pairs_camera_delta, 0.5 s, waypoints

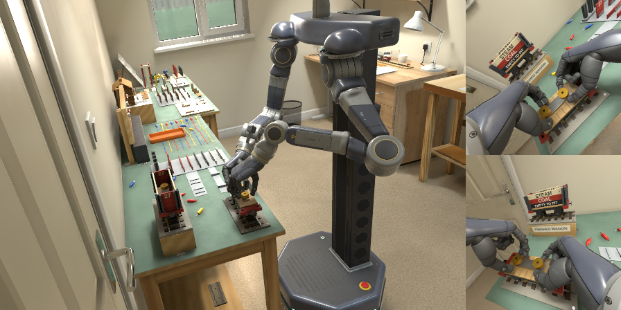R 22 113 1237, 28 87 -41, -95 20 -22, 9, tips 19 30 123, 17 63 123, 7 43 72, -10 40 64, -21 39 58. L 41 124 1173, 11 89 44, 99 -12 0, 31, tips 15 -24 124, 24 -70 126, 6 -69 125, -10 -40 66, -21 -38 59. Base. Camera 719, -11 -89 -43

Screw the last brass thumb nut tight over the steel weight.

R: position x=+3 y=+12 z=+6 rotation rx=+2.0 ry=+0.0 rz=-1.0 grip=+6 thumb thumb_x=-5 thumb_y=-3 thumb_z=+1 index index_x=-2 index_y=+5 index_z=+1 middle middle_x=+0 middle_y=+0 middle_z=+0 ring ring_x=+0 ring_y=+0 ring_z=+0 little little_x=+0 little_y=+0 little_z=-1 | L: position x=-2 y=+1 z=-2 rotation rx=-2.1 ry=-15.4 rz=-7.4 grip=+1 thumb thumb_x=+0 thumb_y=+0 thumb_z=+0 index index_x=+0 index_y=+0 index_z=+0 middle middle_x=+0 middle_y=+0 middle_z=+0 ring ring_x=+0 ring_y=+0 ring_z=+0 little little_x=+0 little_y=+0 little_z=+0 | base forward=+0 left=+0 turn_left=+0.0
